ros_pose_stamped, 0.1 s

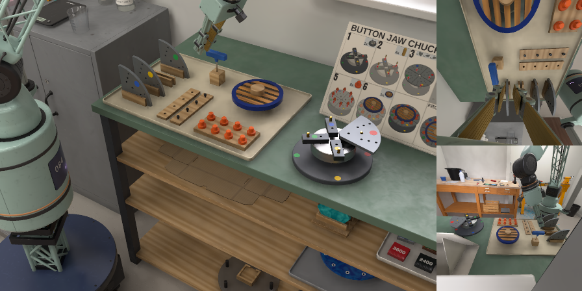R 599 301 171, -38 28 -88, -65 -76 4, 24. Base. Camera 778 -1314 1025, -7 78 -62, 100 6 -4
pose: {position: {x: 0.5991, y: 0.3011, z: 0.1707}, orientation: {x: -0.907, y: 0.343, z: 0.233, w: 0.065}}
gripper: {position: 0.0238}
base: {forward: 0.0000, left: 0.0000, turn_left: 0.000}

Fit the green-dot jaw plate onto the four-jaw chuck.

pose: {position: {x: 0.5537, y: 0.3390, z: 0.1707}, orientation: {x: -0.913, y: 0.302, z: 0.263, w: 0.075}}
base: {forward: 0.0001, left: -0.0001, turn_left: 0.000}
